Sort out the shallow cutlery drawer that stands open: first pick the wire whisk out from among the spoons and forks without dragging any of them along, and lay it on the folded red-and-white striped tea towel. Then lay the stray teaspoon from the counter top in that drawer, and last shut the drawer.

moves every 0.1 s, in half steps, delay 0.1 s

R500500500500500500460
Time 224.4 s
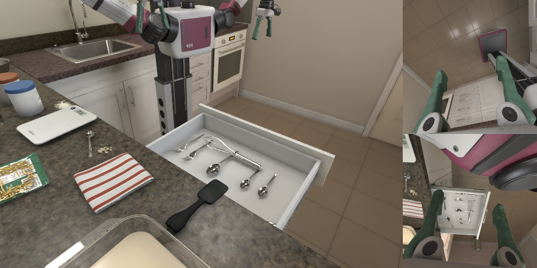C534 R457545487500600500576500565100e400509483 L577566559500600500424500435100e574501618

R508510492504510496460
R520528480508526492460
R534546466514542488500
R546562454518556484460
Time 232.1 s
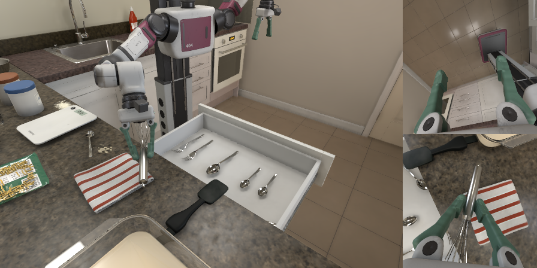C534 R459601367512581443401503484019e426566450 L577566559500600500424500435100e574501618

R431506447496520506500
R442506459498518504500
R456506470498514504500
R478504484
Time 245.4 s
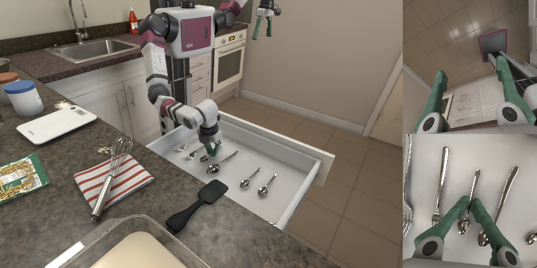C534 R513652437513598515576500436005e460601467 L577566559500600500424500435100e574501618

R500504500
hold
hold
hold
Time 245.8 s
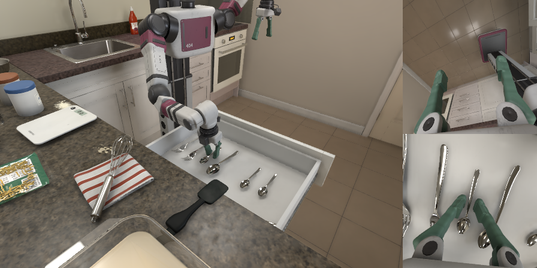C534 R514652436514598515577499436021e460601467 L578566559500600500424500435100e574501618

hold
hold
hold
R498478502
R504452502500500498500
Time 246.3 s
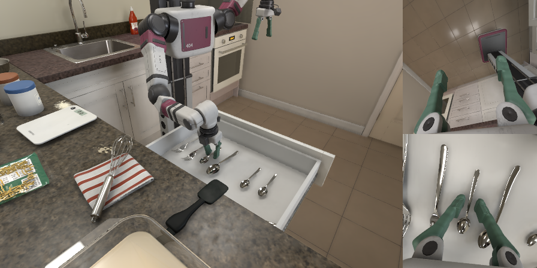C534 R513652436514598515577499436021e460601467 L577566559500600500424500435100e574501618

R526432502500500496500
R546428504504500496500
R568432509508498494500
R582442515508498492478
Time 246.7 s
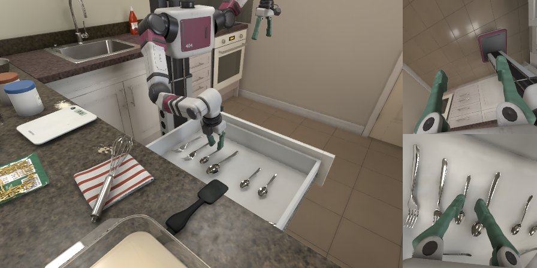C534 R518639437516597516576498436022e463598464 L577566559500600500424500435100e574501618

R588448521508498492500
R586450523508498494500
R584450531506496496500
R582452539506496498500
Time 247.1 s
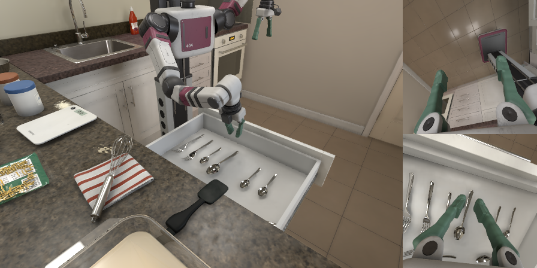C534 R539626442520595523578499437011e482587462 L577566559500600500424500435100e574501618

R578458549506496500500
R573468559506496502500
R563490569506494504500
R555512577508494506500
